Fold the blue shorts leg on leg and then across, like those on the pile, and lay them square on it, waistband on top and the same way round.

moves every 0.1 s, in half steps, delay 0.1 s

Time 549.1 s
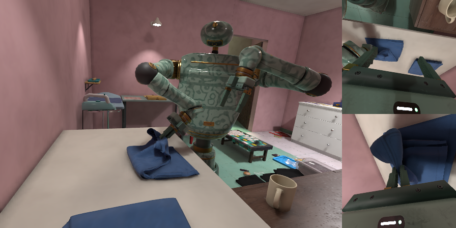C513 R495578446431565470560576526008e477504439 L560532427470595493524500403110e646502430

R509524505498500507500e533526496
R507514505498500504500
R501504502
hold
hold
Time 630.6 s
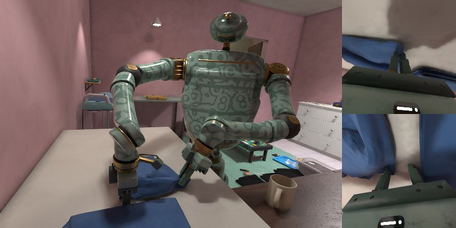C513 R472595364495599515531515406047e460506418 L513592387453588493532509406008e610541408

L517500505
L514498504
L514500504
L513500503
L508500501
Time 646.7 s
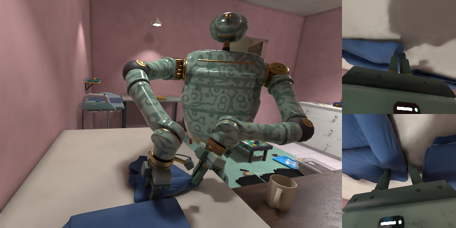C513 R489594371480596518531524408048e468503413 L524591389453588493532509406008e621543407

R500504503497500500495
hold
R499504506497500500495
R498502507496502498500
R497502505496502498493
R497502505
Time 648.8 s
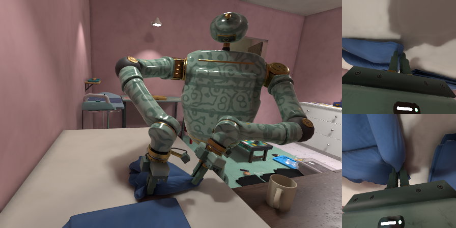C513 R488594375483598509532514406006e460500417 L524591389453588493532509406008e621543407

R497504505500500500500
hold
hold
hold
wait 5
R495492504498500501500 L501488502
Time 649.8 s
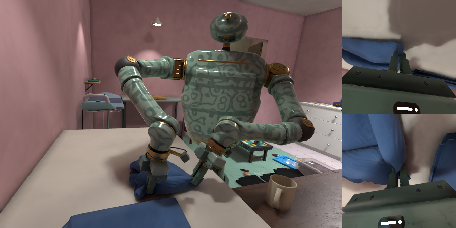C513 R488593376483598509532514406006e459500418 L524591389453588493532509406008e621543407

R494480502497500500500 L501478504
R493472504497500500500 L501474504
R494468502497500500490 L503474503497500500500
R493466501497500500500 L503474503
R493466501497500500500 L502472506
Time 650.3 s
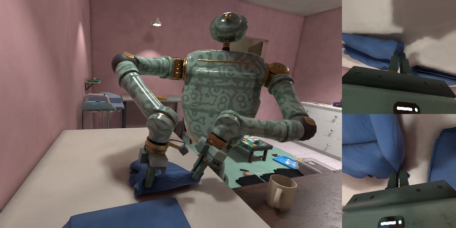C513 R486587376484598506532511406005e456495420 L524585390453588492532508405007e622541405

R491462502496500501500 L498466504
R487460503496500501500 L495462504499500498500
R486458501496500498500 L491460505496498498500
R486456501496500498500 L491458505496500498500
R484456503494500499500 L491458505496500498500
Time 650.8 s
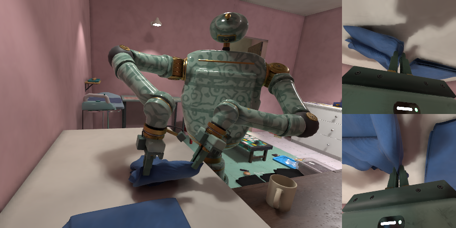C513 R484576377485599502532507406005e451489425 L522576390454588489532506406007e620536402

R483456501 L491458505496500498500
R484456500496500501500 L492458506496500498500
R484456500494500499500 L494458505
R483456501 L492458506496500498500
R483456501496500498500 L492458506
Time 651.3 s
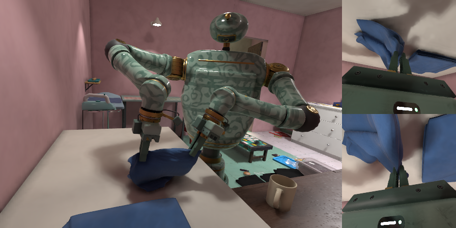C513 R481565377486599498532503405005e446483430 L519565391454588486532502405007e616530399

R483458501494500499500 L492458506497500497500
R486460501 L494460505497500497500
R488472502 L497474503
R493488498498502501500
hold
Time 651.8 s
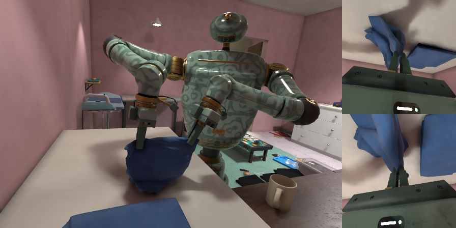C513 R478557378487599496532500405005e443480434 L517557392455588484532500405007e613524397

R496498498498500501500
hold
hold
hold
hold
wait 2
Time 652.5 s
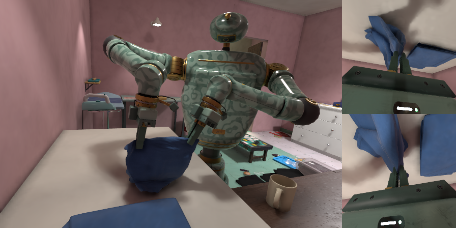C513 R478557378487599496532500405005e443480434 L517557392455588484532500405007e613524397

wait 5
R490480500500500503500 L498480504
R484462500498500504500 L491462505500500497500
R480452501497500505500 L488454504
R481452502 L487456506502502496500
R481452502499500506500 L487456503
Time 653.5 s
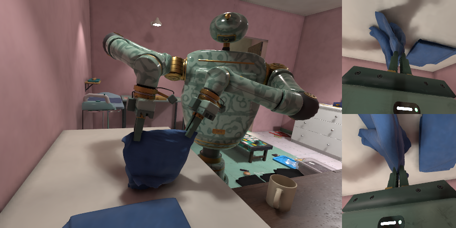C513 R475549378485599494532499405005e442476437 L515549392457589485532500405007e609518396

R483454501498500507500 L485454504502500496500
R483454501498502507500 L487454503
R483452501 L487454506500500497500
R483452501498500504500 L487454506500500497500
R481452502498500507500 L485454504500500497500
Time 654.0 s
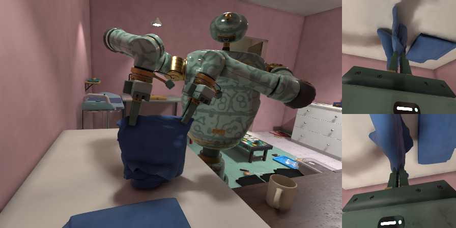C513 R471537378481598493532500405005e442471441 L510537393459590486532500405007e602508395

R483452504 L485454504502500496500e474468503
R484452503498500504500 L485454504
R484454503498500504500 L485456504500500497500
R486456501499500506500 L487458506500500497500
R490470500 L493472504
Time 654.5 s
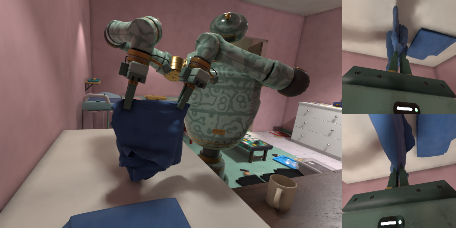C513 R467525379477597492532500405005e441466444 L506526393461591486532499405007e596499396

hold
hold
R500498500498500501500
hold
hold
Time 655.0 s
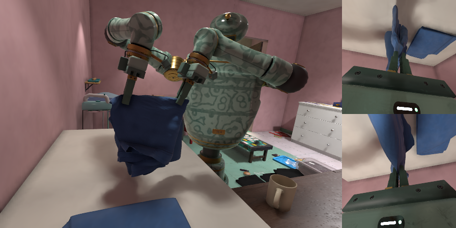C513 R467524379477597492532500405005e442466444 L506525393462591486532499405007e596498396

hold
hold
hold
hold
hold
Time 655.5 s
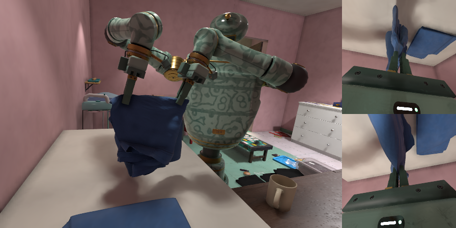C513 R467524379477597492532500405005e442466444 L506525393462591486532499405007e596498396

hold
hold
hold
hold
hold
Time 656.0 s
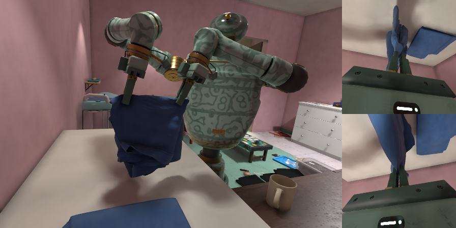C513 R467524379477597492532500405005e442466444 L506525393462591486532499405007e596498396

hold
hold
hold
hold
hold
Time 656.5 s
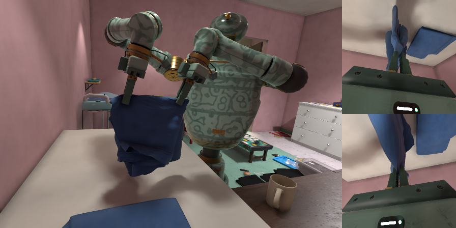C513 R467524379477597492532500405005e442466444 L506525393462591486532499405007e596498396

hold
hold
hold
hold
R495496491493500498500 L496496493493502498500
R492494481485500494500 L495494484485502497500
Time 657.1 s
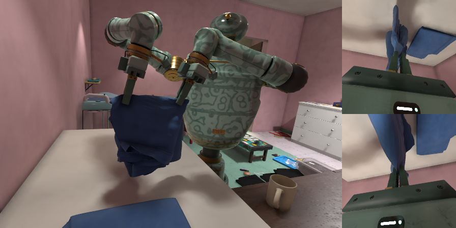C513 R467524379477597491532499405005e441466445 L506525393462591486532499405007e595497396

R489494478482500494500 L492494481481500495500
R489494478481500495500 L491494479481500495500
R491494476479500494500 L492494478481502495500
R494494477479500494500 L495494478482502497500
R492494478481500495500 L494494479482502497500
